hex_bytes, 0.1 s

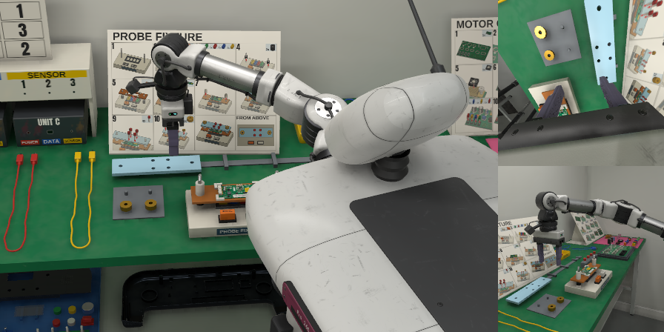R -138 1070 1533, 0 100 -1, -12 1 99, 68. Camera 1205, 2 60 80, 100 -3 0

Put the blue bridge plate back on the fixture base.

8718C884280080080061C
